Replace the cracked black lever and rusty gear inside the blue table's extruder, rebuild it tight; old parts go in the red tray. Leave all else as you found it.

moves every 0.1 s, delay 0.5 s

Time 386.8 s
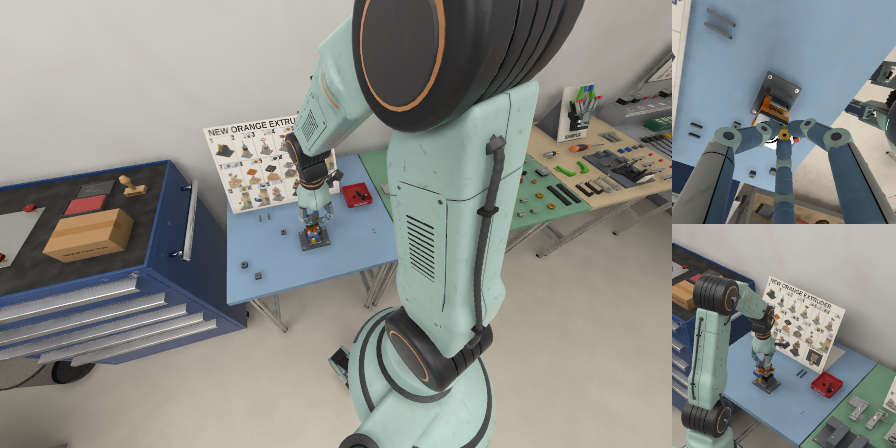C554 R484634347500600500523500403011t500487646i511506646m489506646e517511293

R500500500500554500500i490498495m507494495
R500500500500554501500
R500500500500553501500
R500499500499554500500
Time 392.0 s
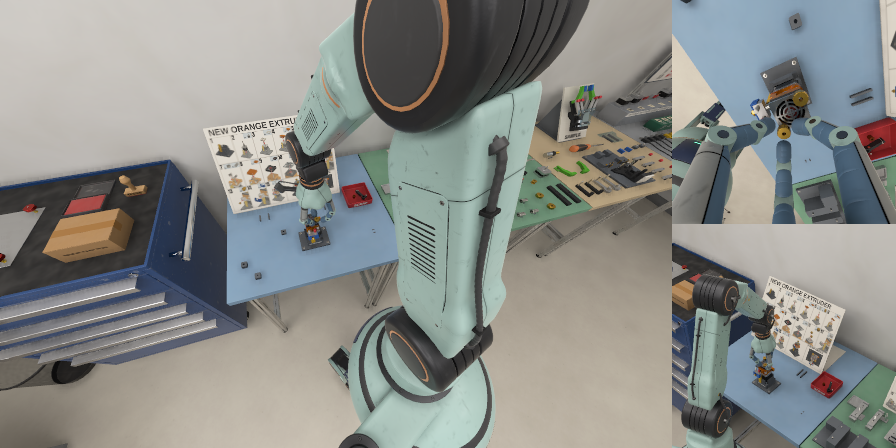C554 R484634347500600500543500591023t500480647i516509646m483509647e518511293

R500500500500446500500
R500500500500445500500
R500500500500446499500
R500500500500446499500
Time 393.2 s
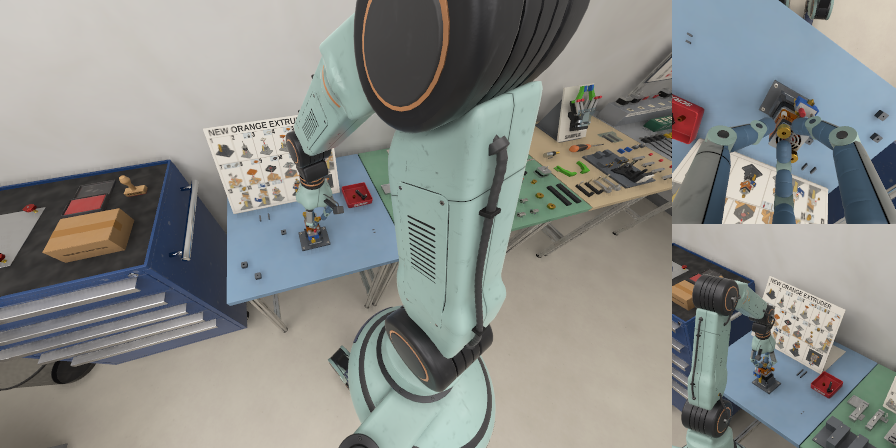C554 R484634347500600500416500445023t500480647i516509646m483509647e518511293

R500500500501449500500
R500501500501468500500
R500502500500488500500
R500502500
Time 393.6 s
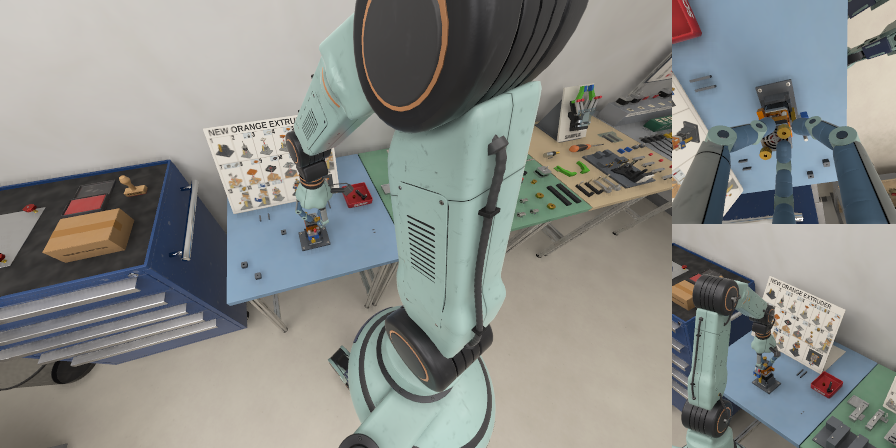C554 R484634347500600500474500403023t500480647i516509646m483509647e518511293

hold
hold
Rt500506500i496498501m505497500
hold
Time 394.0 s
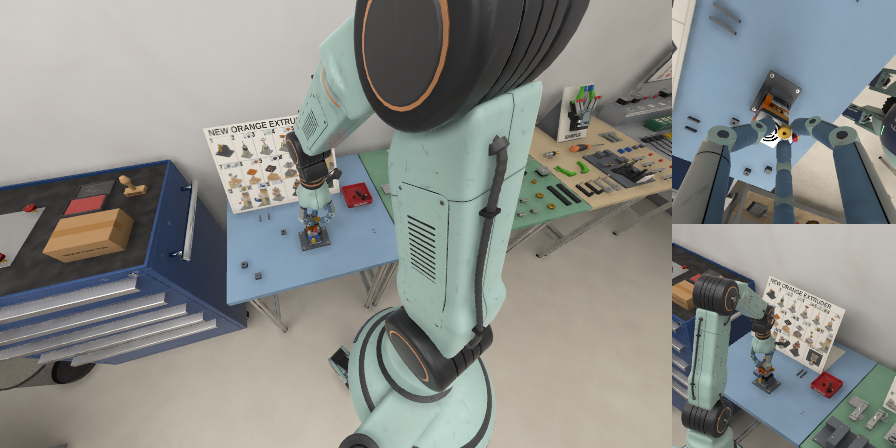C554 R484634347500600500534500406023t500480647i516509646m483509647e518511293

Rt500506500i496498500m505497500
Rt500503498i497498498m504498498
R500500500500504500500t500506497i493496496m508496496
R500500500500523500500i493496496
R500500500500543500500
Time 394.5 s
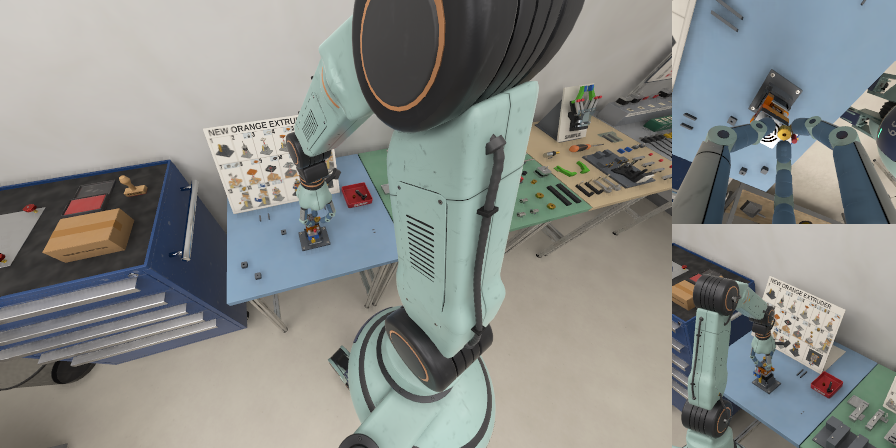C554 R484635347500600500534500406019t500483647i515509647m485508647e517511293

R500500500500553500500t500505498i493496497m507495497
R500499500500555500500t500506497i491496496m507495496
R501499500500555500500t500507497i490496495m508494495
R501500500500554501500
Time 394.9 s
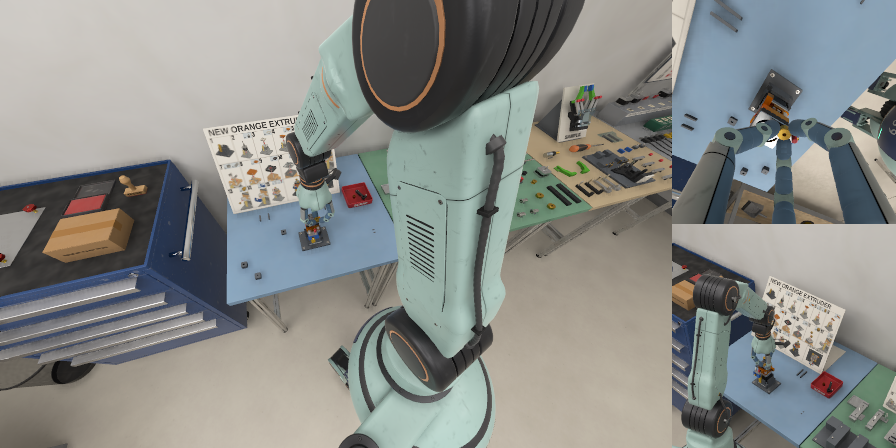C554 R484635347500600500527500404011t500487646i512507646m488507646e517511293

R500500500500554501500
R500499500500555500500
R500499500500555500500
R500500499500555501500
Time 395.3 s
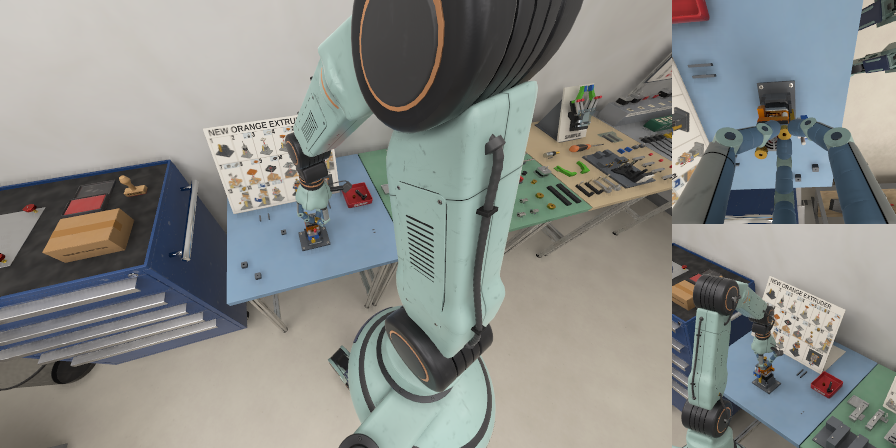C554 R484635347500600500441500419011t500487646i512506646m489506646e517511293

R500500499500555501500
R500499500499555501500
R500499500499555500500
R500500500500555500500
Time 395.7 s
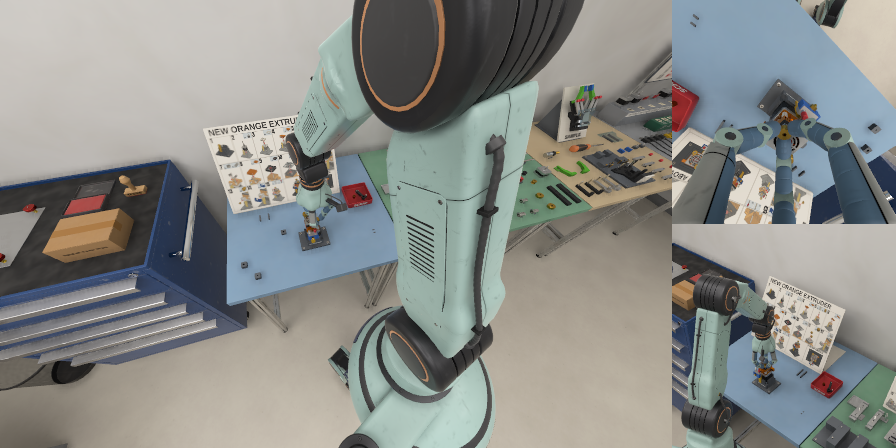C554 R484635347500600501401500489010t500487646i512507646m489506646e517511293

R500500500500555500500
R500499500500554501500
R500499500500555501500
R500499500500555500500
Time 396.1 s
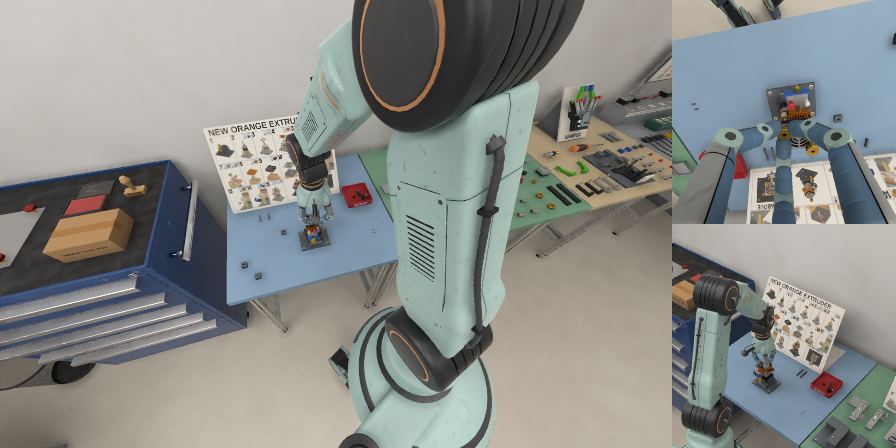C554 R484635347500600500418500557010t500487646i512507646m489506646e517511294

R500500500500555500500
R500500500500555500500
R500499500500555501500
R499499500501554501500
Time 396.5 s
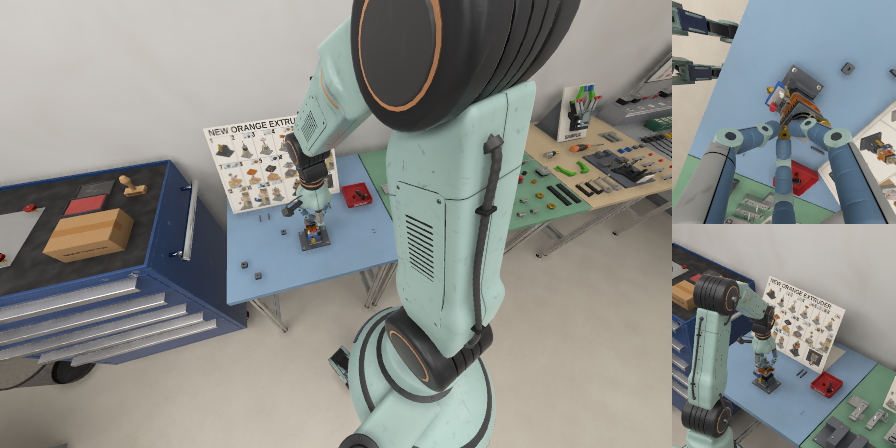C554 R484635347500600500498500600010t500487646i512507646m489506646e517511293

R500499500500555500500
R500500500500556500500
R500500500500555500500
R500499500500555500500
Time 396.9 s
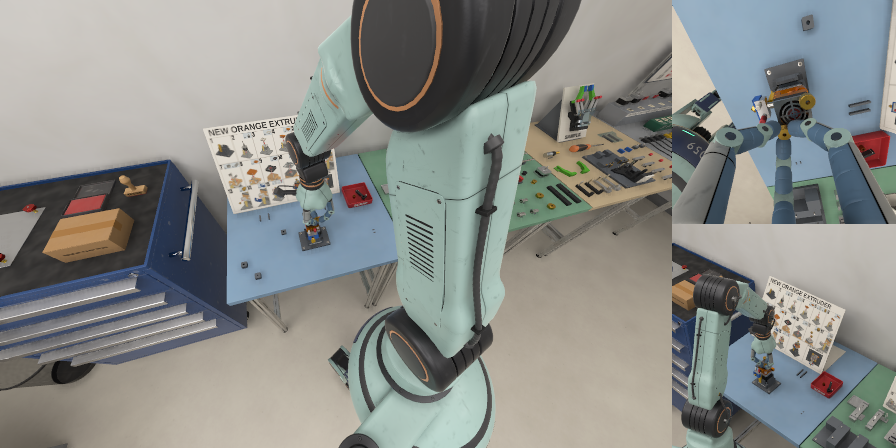C554 R484635347500600499573500569010t500487646i512507646m489506646e517511294

R500499500500555500500
R500499500500550500500
R500499500500531500500
R500499500500511500500
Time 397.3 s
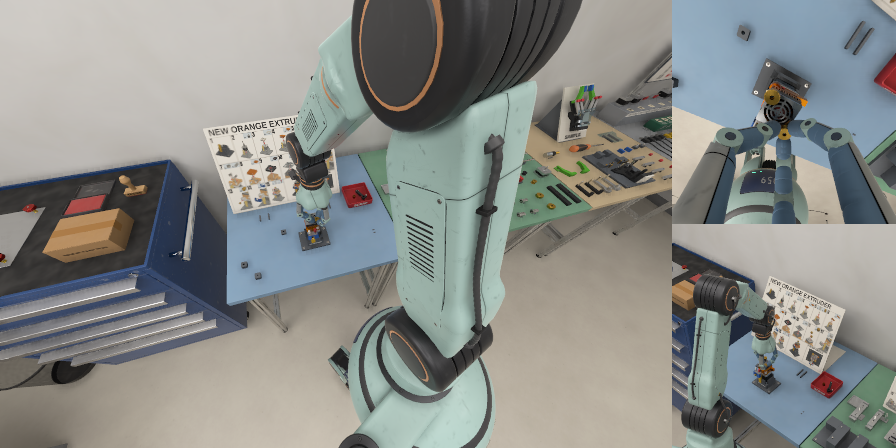C554 R484635346500600500600500492010t500487646i512507646m489506646e517511294

Rt500506497i492496496m507496496
Rt500505498i494497497m506497497
hold
hold
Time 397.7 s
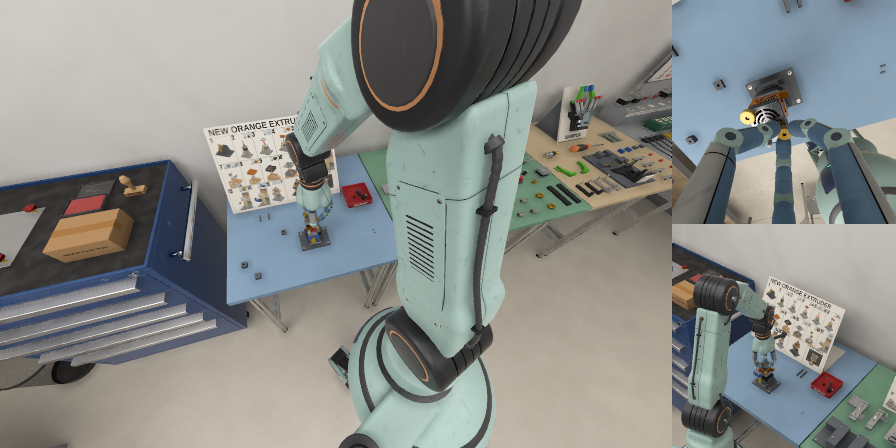C554 R484635347500600500574500433010t500487646i512507646m489506646e517511294

hold
R501499500
hold
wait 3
Rt500504498i495498498m504497498
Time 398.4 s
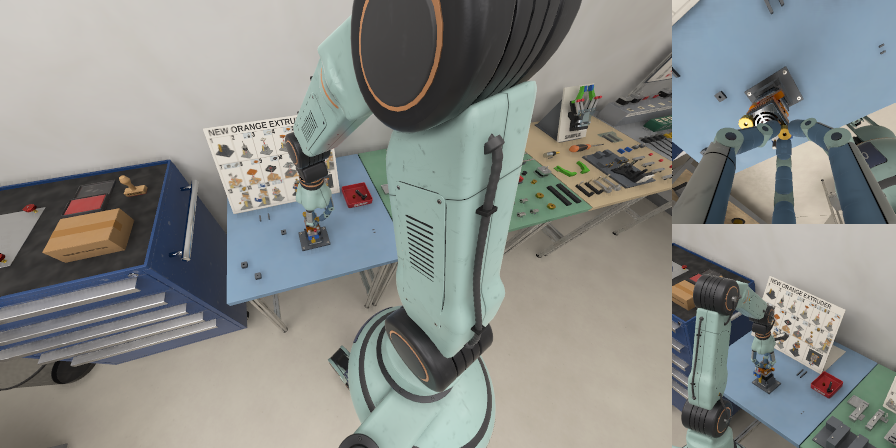C554 R484635347500600500572500430011t500487646i512507646m489506646e517511294

Rt500501499i499499499m501499499
Rt500499500i501501500m499501500
R500499500t500497500i503502500m497502500
Rt500495500i504503500m496502500
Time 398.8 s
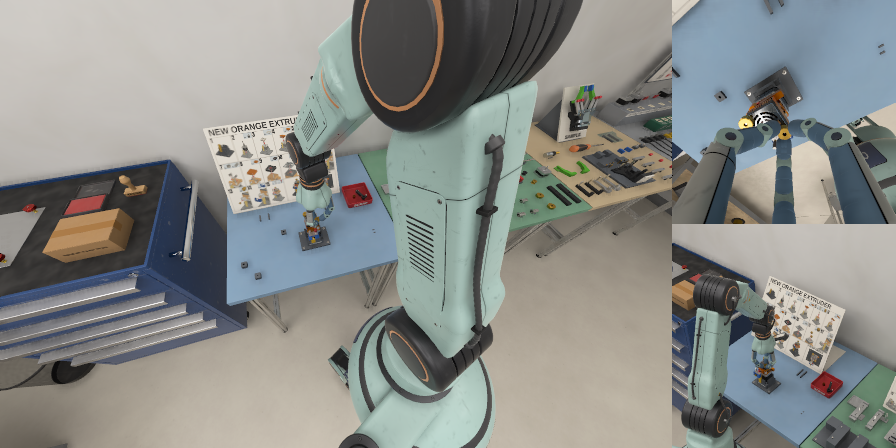C554 R484635347500600500572500430011t500487647i512507646m489506646e517511293

hold
Ri502501500m497502500
hold
R500500500500495500500t500499500
R500500500500475500500
R500499500500455500500
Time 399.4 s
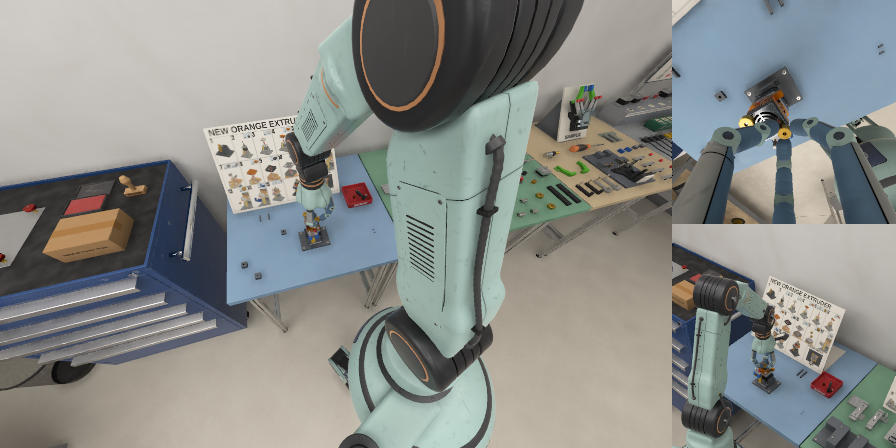C554 R484634347500600500572500430019t500483647i515509646m486508646e517511293

R500499500500447500500
R500499500500446500500
R500500500500446500500
R500500500500445500500
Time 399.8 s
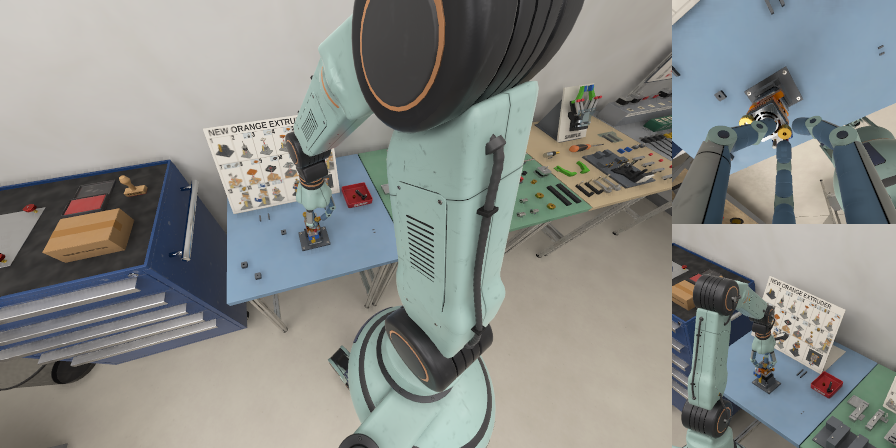C554 R484634347500600500582500443023t500481647i517509646m483510646e517511293

R500500500500445500500
R500499500500445500500
R500499500500445500500
R500500500500445500500
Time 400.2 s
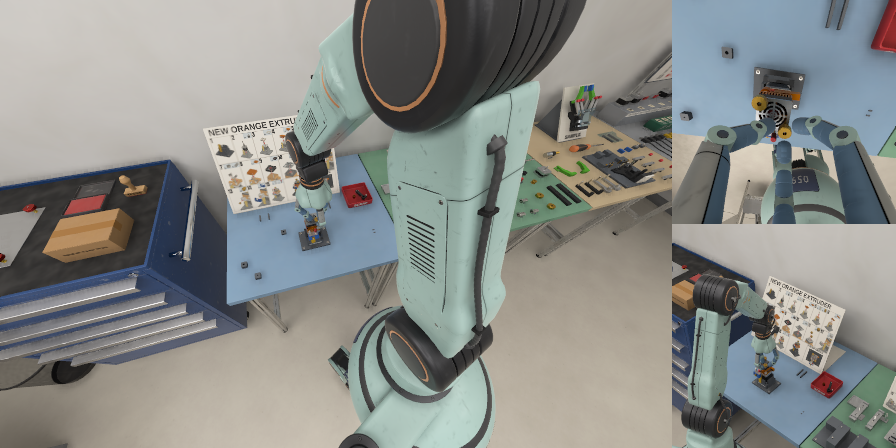C554 R484634347500600500598500521023t500480647i517509646m483510646e518511293

R500500500500446499500
R500500500500445499500
R500500500500445500500
R500500500500445500500
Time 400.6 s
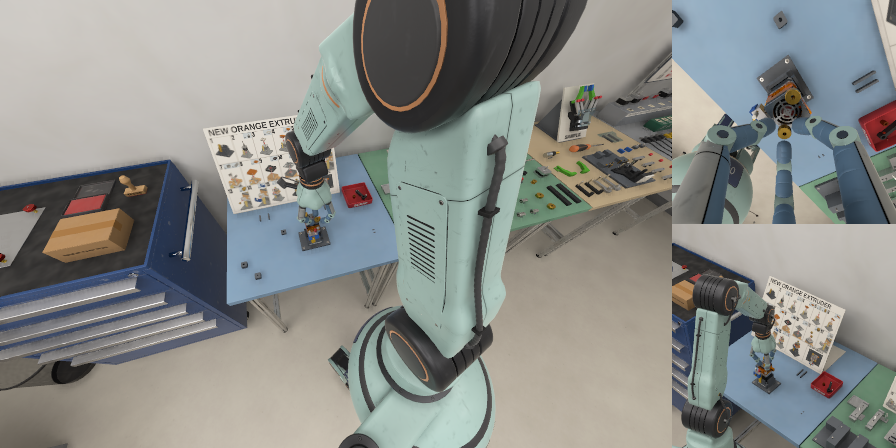C554 R484634347500600500559500581023t500480647i517509646m483510646e518511293

R500500500500445500500
R500500500500446500500
R500500501500445499500
R500500500500445499500
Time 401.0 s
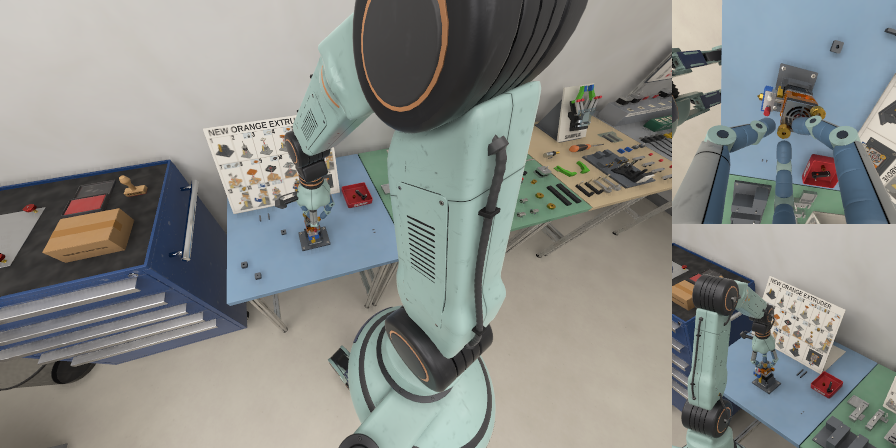C554 R484634346500600500480500598023t500480647i517509646m483510646e518511293

R500500500500446500500
R500500500500446500500
R500500500500445500500
R500500500500445500500
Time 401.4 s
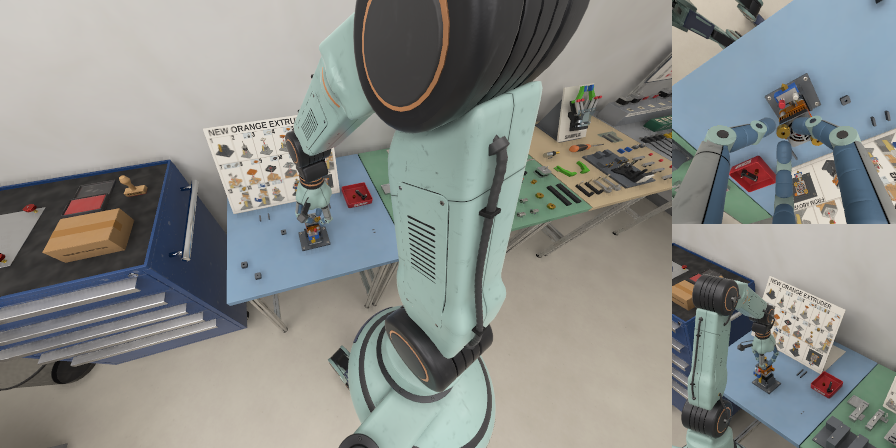C554 R484634347500600500409500542023t500480647i517509646m483510646e518511293

R500500500501444500500
R500500500501445499500
R500500500500446499500
R500500500500445500500
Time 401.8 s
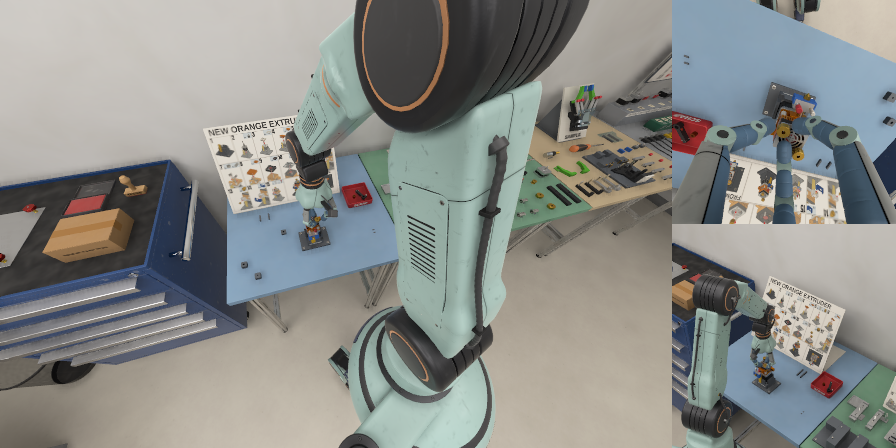C554 R484634347500600500404500472023t500480647i517509646m483510646e518511293

R500500500500445500500
R500500500500451499500
R500502500500471500500
R500502500500490500500
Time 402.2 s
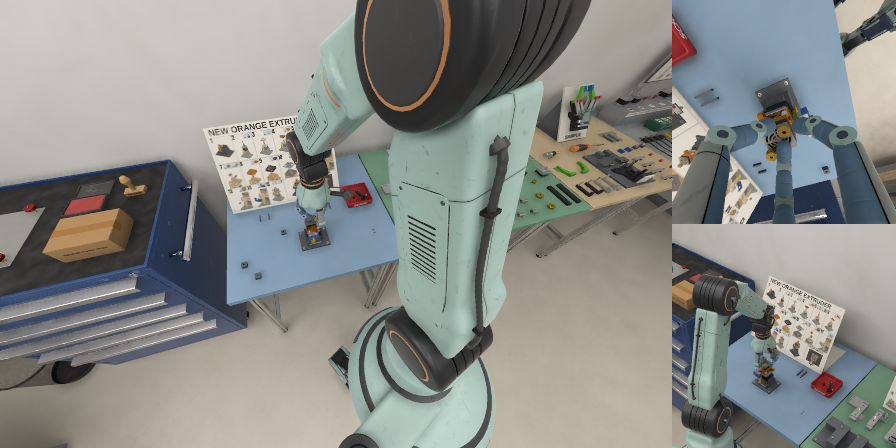C554 R484634347500600500457500410023t500480647i517509646m483510646e518511293

hold
hold
hold
hold
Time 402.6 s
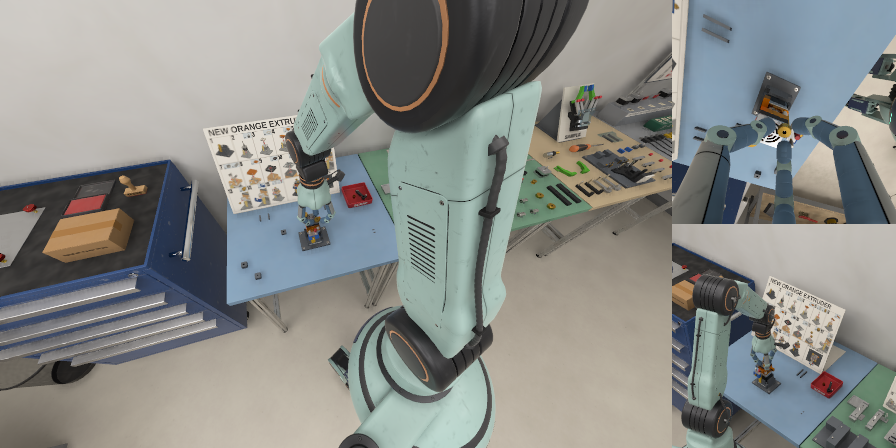C554 R484634347500600500530500405023t500480647i517509646m483510646e518511293

R500501500
hold
R500501500
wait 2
Rt500501500i499500500m501499500
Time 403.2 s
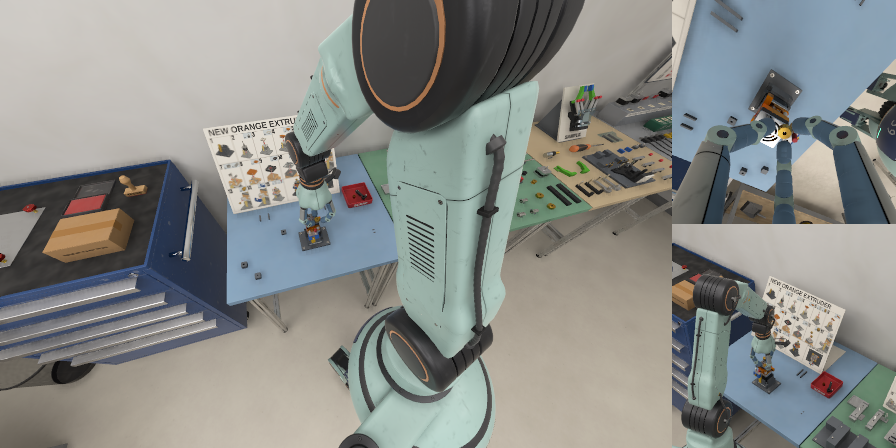C554 R484634347500600500533500406023t500480647i517509646m483510646e517511293

Rt500505500i496498500m504498500
hold
Rt500505500i496498500m504498500
Rt500501499i498499499m502499499
Rt500504498i494497497m505497497
Rt500505497i493496496m506496496
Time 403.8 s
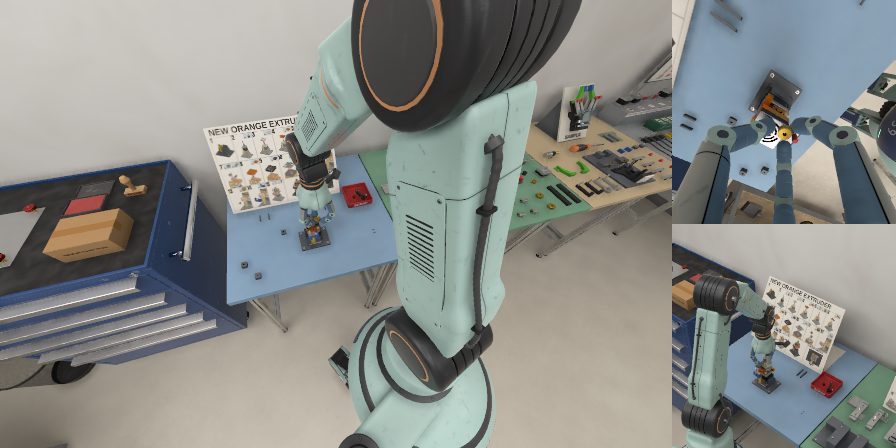C554 R484635347500600500533500406021t500482647i516509647m484509647e517511294

R500500500500514500500t500502499i496498498m503498499
R500500500500537501500t500502499i496497498m503498499
R500500500500550501500t500503499i495497498m504497498
R500499500500554500500t500504498i494497497m505496497
R500500500500555500500t500505498i493497497m506495497
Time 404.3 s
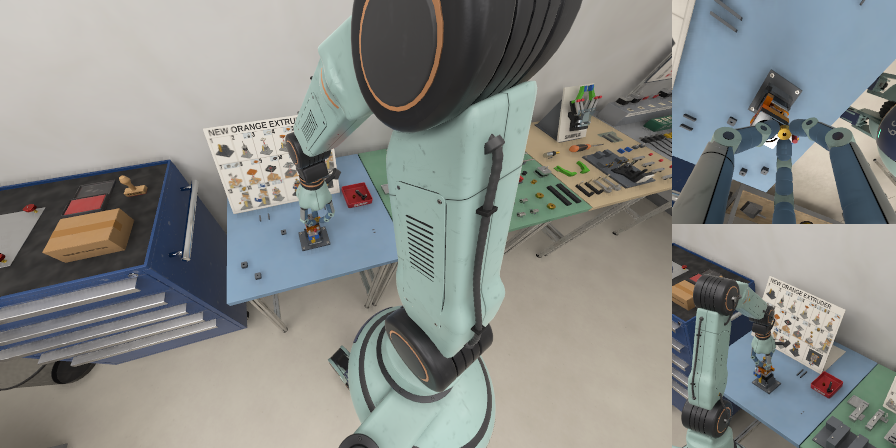C554 R484635347500600500533500406012t500486646i512507646m488507645e517511294

R500500500500555500500t500506497i492497496m506495496
R500499500500555500500m506495496
R500500500500555500500i491497496
R500500500500555501500
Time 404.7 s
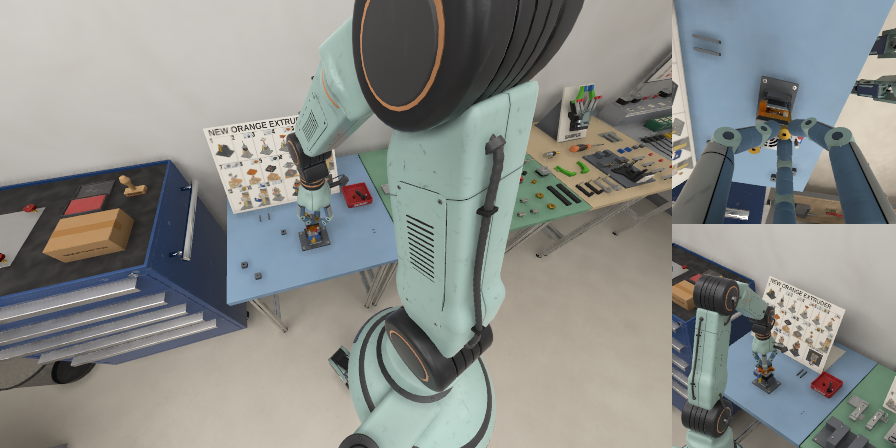C554 R484635347500600500468500405012t500486646i513506646m489507646e517511293

R500499500500554501500i492497496
R500499500500554501500
R500500500500555500500
R500499500499555500500
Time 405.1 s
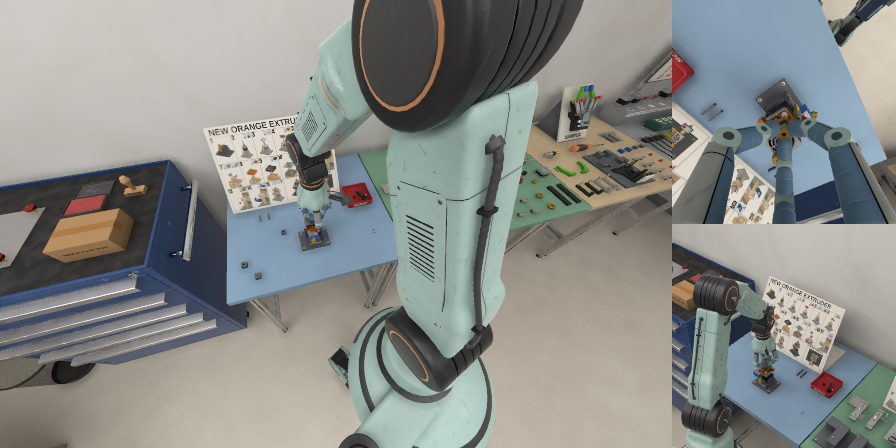C554 R484635347500600500412500452011t500487646i512506646m489507645e517511293

R500499500500555501500
R500500500500554501500
R500500499500554501500
R500499500500555500500
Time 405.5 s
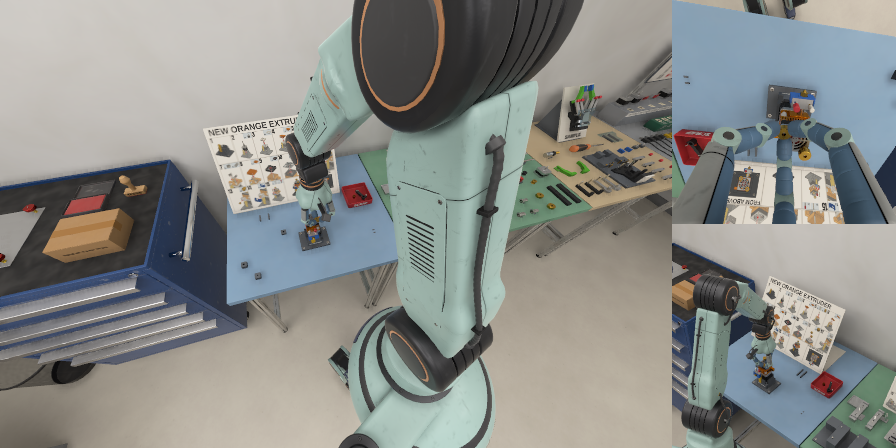C554 R484635347500600501405500532011t500487646i512507646m489507645e517511293

R500499500500555500500
R500500500500555501500
R500500500500554501500
R500499500500554500500
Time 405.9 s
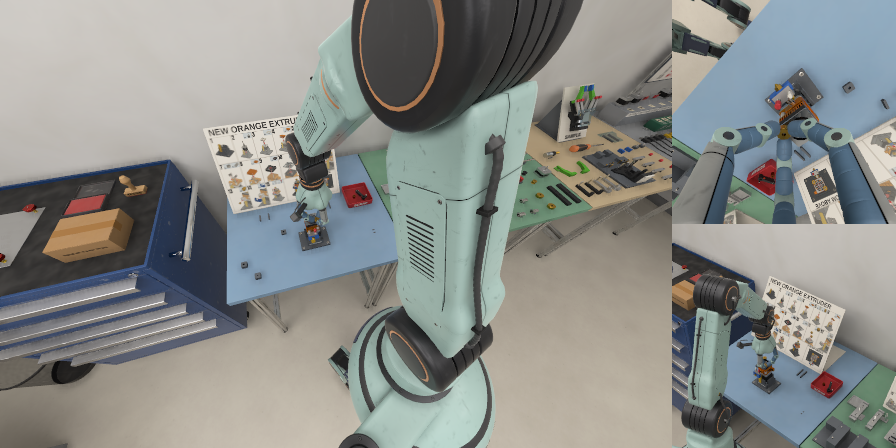C554 R484635347500600500460500592011t500487645i512507646m489507645e517511294

R500499500500555500500
R500500500500555501500
R500500500500555501500m506494496
R500499500500554500500
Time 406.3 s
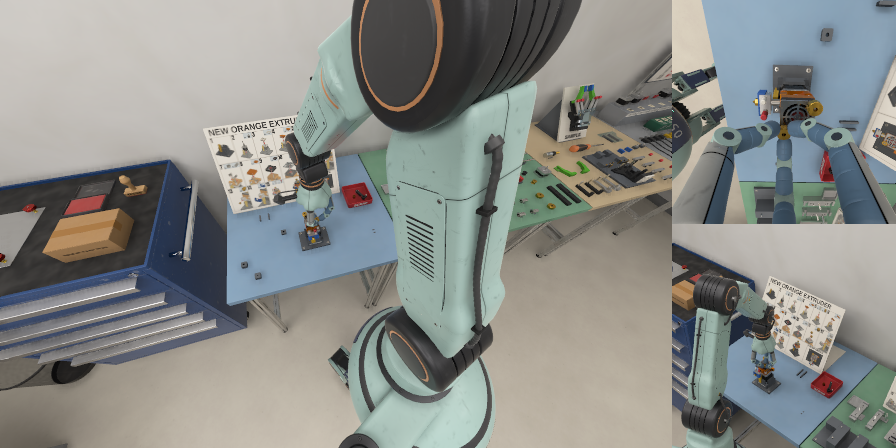C554 R484635347500600500541500591011t500487645i512507646m489507645e517511294

R499499500500555500500
R499499500500555500500
R500499500500555500500
R500500500500540500500
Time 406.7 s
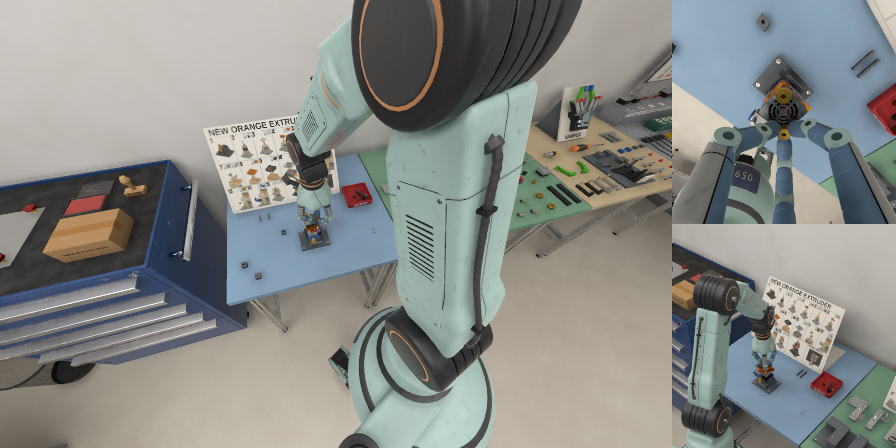C554 R484635347500600500598500521011t500487645i512507646m489507645e517511294

R500500500500518500500
R500499500500504500500t500505498i494497497m505496497
Rt500504499i496498498m503496498
hold
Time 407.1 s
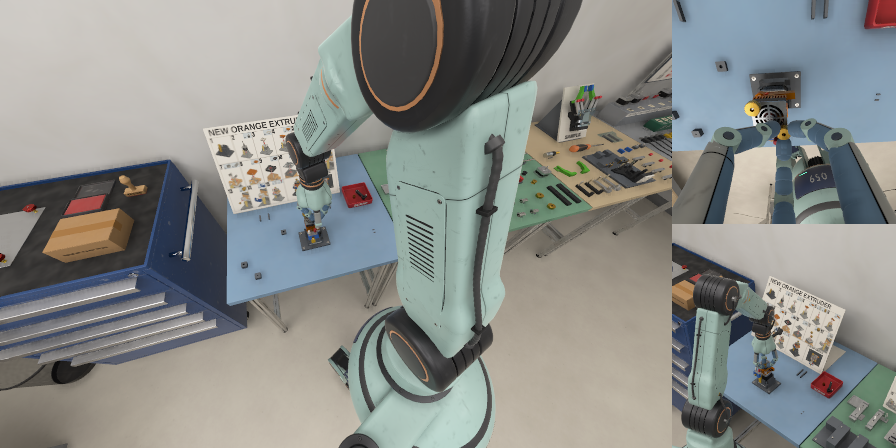C554 R484635347500600500587500451011t500487645i512507646m489506645e517511294

Rt500502499i498499499m502498499
Rt500500499i499500500m501500500
Rt500498500i502501500m498501500
Rt500497500i502501500m497501500
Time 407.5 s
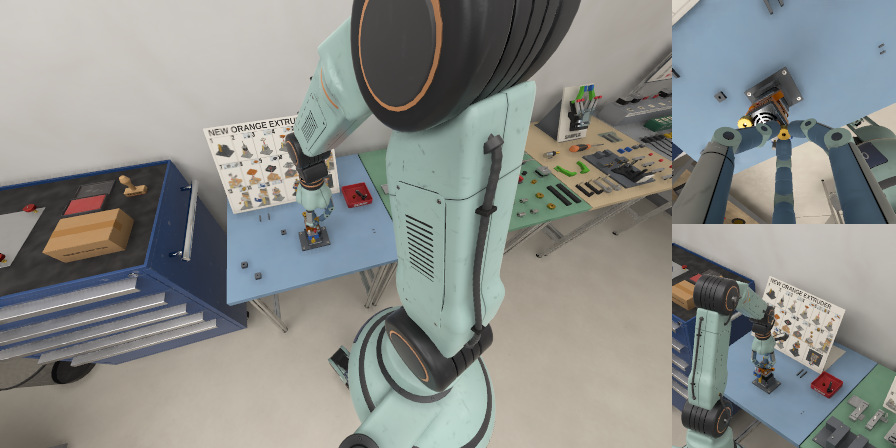C554 R484635347500600500571500430011t500487646i512507646m488506645e517511294

R500500500t500497500
hold
Ri502501500m499501500
Rt500498500m499501500
R500500500500486500500t500498501m498501501
R500500500500463500500m498501501
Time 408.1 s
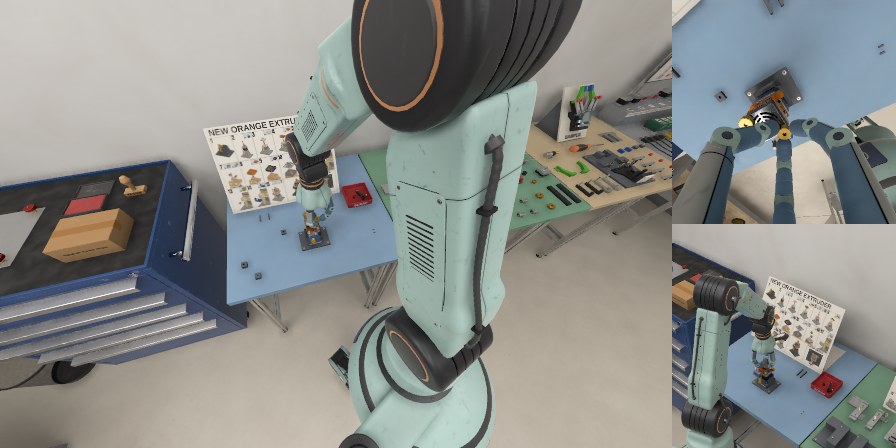C554 R484635347500600500571500430017t500483646i514508646m486508646e517511294

R500499500500450500500i501501501
R500499500500446500500m499501500
R500499500500445500500i501500500
R500499500500445500500
R500499500500445500500
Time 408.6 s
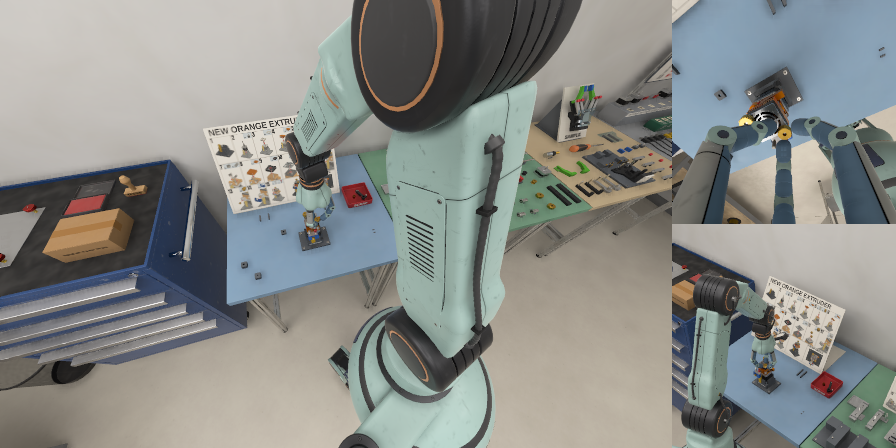C554 R484635347500600500582500442021t500481646i516509646m484509646e517511294

R500500500500445500500
R500500500500445499500
R500500500500445499500
R500500500500445500500
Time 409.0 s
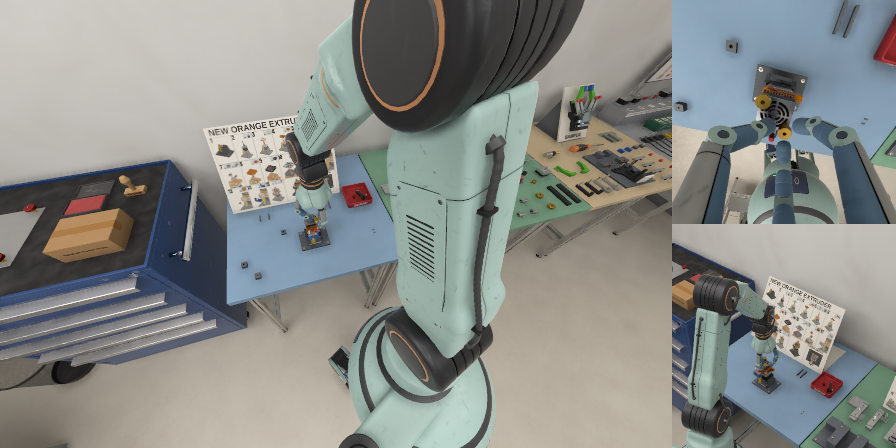C554 R484634347500600500598500521023t500481647i517510647m483510646e518511293

R500500500500445500500
R500500500500446500500
R500500500500445500500
R500500500500445500500
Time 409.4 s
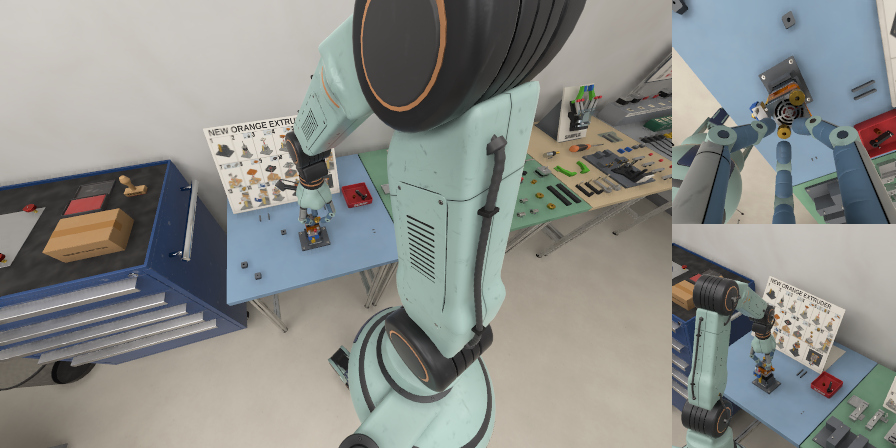C554 R484634347501600500541500591023t500481647i517509646m483510646e517511293

R500500500500445499500
R500500500500446499500
R500500500500445500500
R500500500500446500500
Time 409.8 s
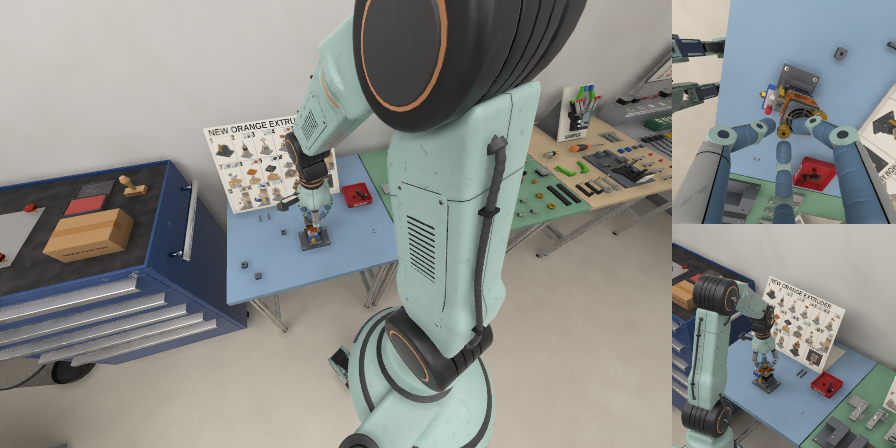C554 R484634347500600500460500592023t500481647i517509646m483510646e518511293

R500500500500445499500
R500500500500445499500
R500500500500446500500
R500500500500445500500
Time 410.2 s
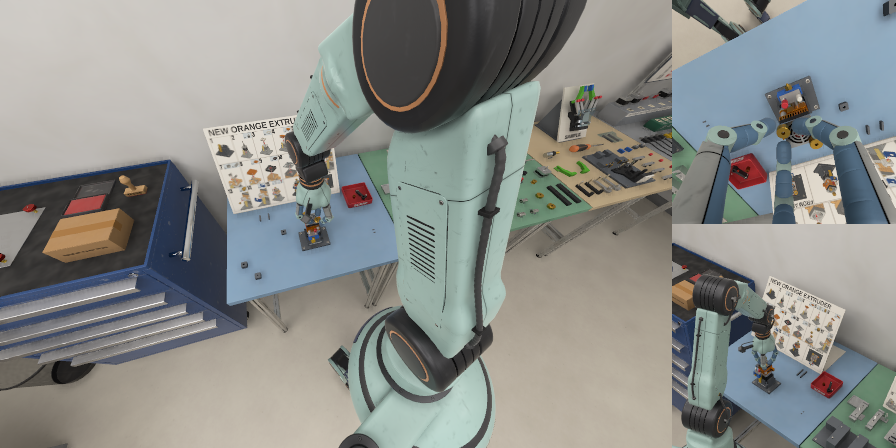C554 R484634347500600500409500542023t500481647i517509646m483510646e518511293

R500500500501445500500
R500500500500445500500
R500500500500445499500
R500500500500445499500
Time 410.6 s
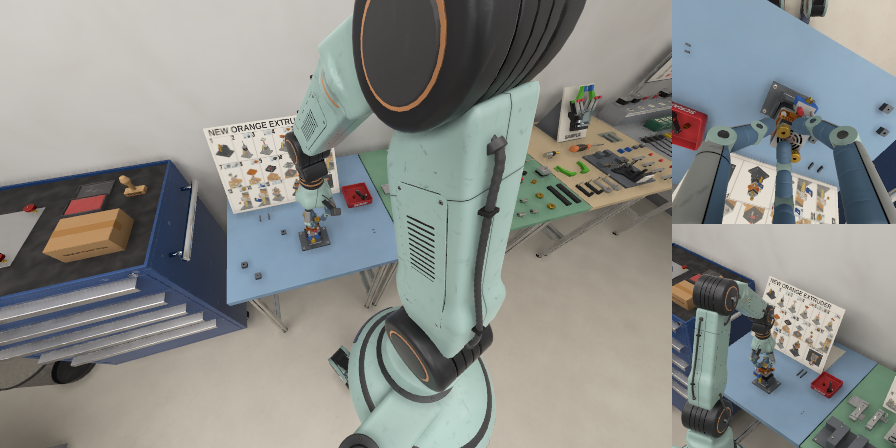C554 R484634347500600500412500452023t500481647i517509646m483510646e518511293

R500500500500445500500
R500501500500460500500
R501502500500482500500
hold
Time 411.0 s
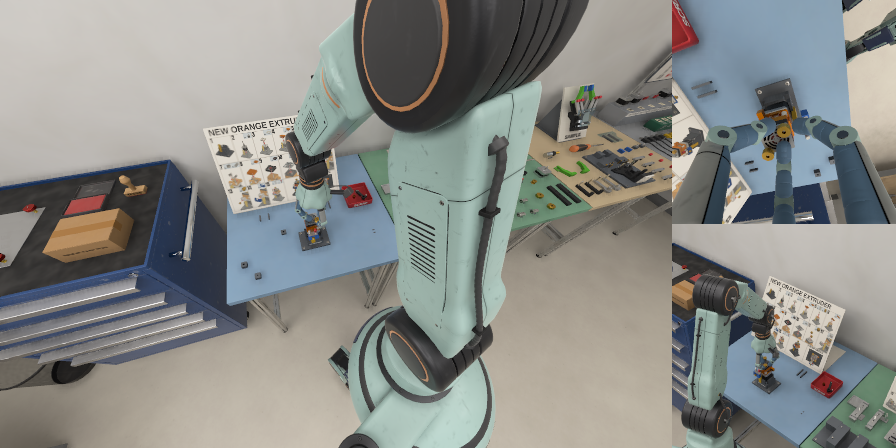C554 R484634347500600500466500406023t500481647i517509646m483510646e518511293

R500501500
hold
hold
Rt500502500i499500500m501500500
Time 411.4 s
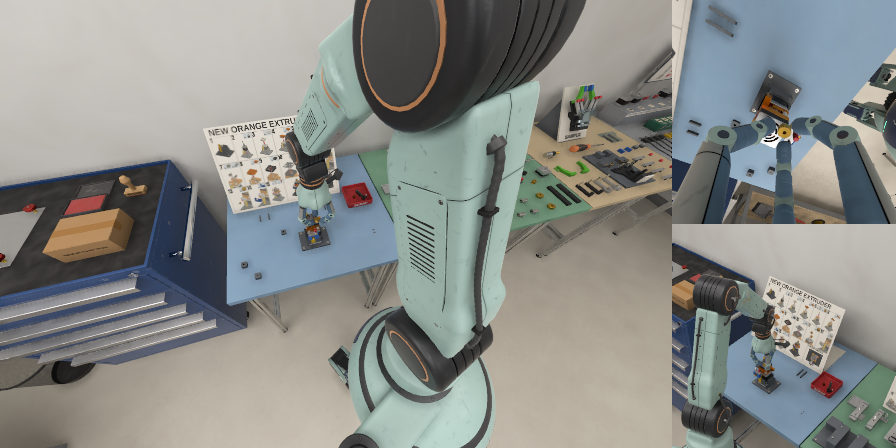C554 R484634347500600500532500405023t500481647i517509646m483510646e517511293

Rt500505500i496498500m504498500
Rt500505500
Rt500505500i496498500m504498500
Rt500501500i499500500m501500500
Rt500504498i496498498m504498498
R500500500t500505497i494496497m506497497
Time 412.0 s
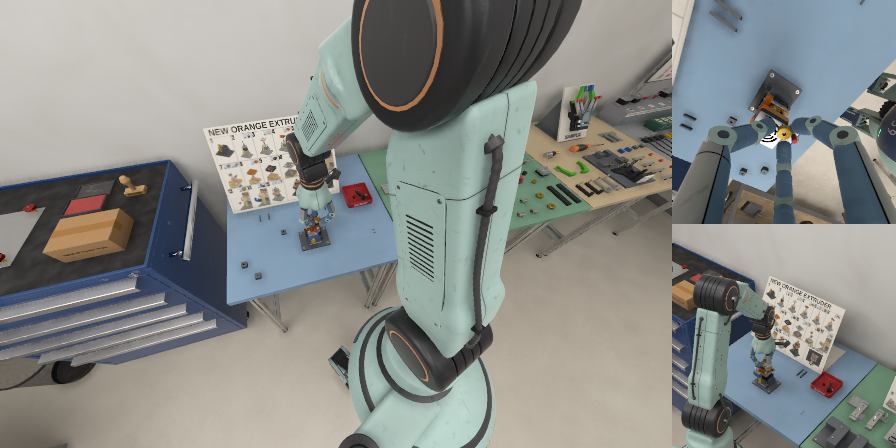C554 R484635347500600500533500406022t500482647i516509646m483510646e517511294

R500500500500514500500t500503498i497498498m503498498
R500500500500536500500t500504498i496498498m503498498
R500499500500550500500i495498497m503497498
R500499500500554501500t500505498i493498497m504496498
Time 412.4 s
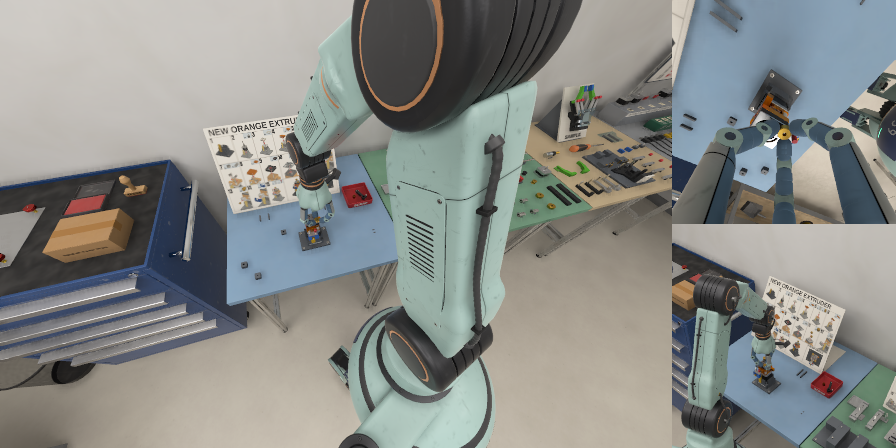C554 R484635347500600500533500406013t500486647i513508646m488507646e517511294

R500500500500556501500t500506498i493497497m505495498
R500500500500555500500i492497497m506495497
R500500500500555500500t500507497i491496496m507494496
R499500500500555500500
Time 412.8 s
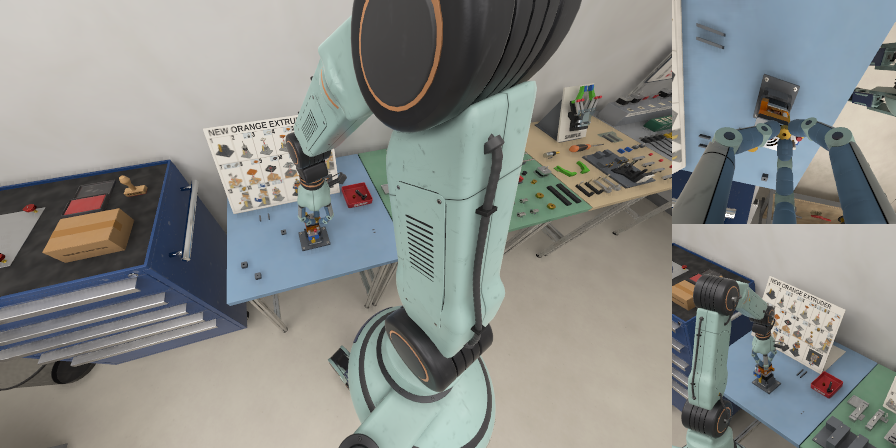C554 R484635347500600500478500402012t500487646i513507646m489508645e517511294

R500500500500555500500
R500500500500555500500
R500499500500555501500
R500499500500555501500
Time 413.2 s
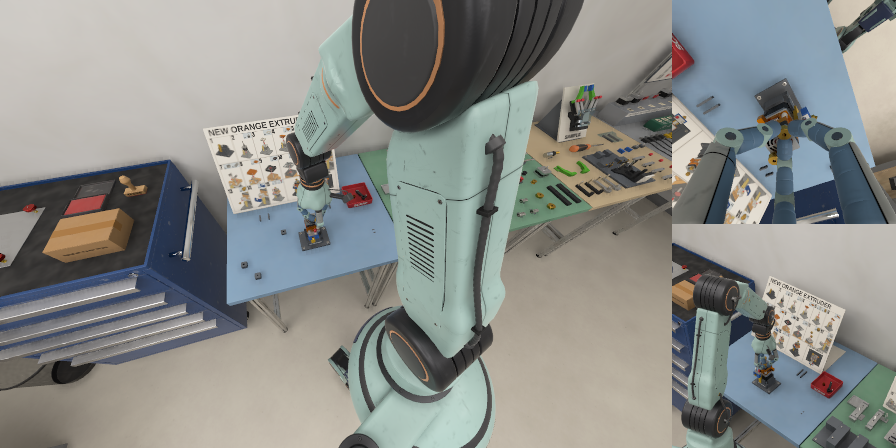C554 R484635347500600500413500451011t500487646i512507646m489507646e517511293

R500500500500555501500
R500500500500554500500
R500499500500555500500
R500500500500555501500
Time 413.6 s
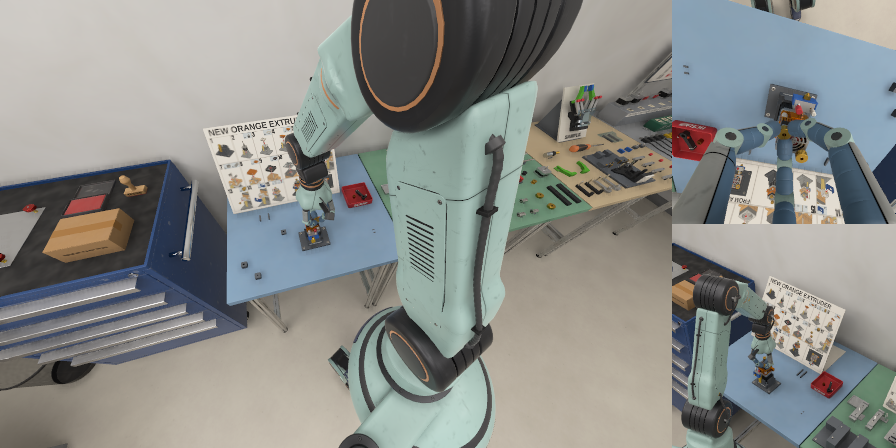C554 R484635347500600500402500522011t500487646i512506646m489507646e517511293

R500500500500555501500
R500499500500555501500
R500499500500554501500
R500500500500554500500i491497496m507493495
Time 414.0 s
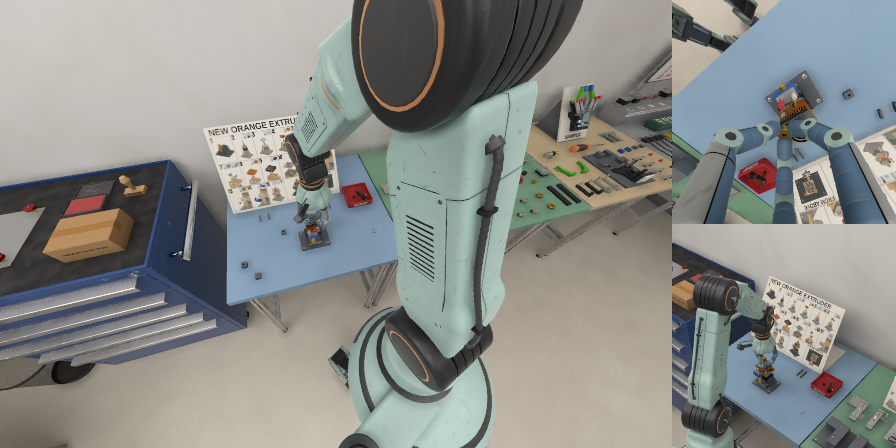C554 R484635347501600500459500591011t500487646i512506646m489507646e517511293

R500500500500555500500
R500499500500555501500
R500499500500555501500
R500500500500555500500
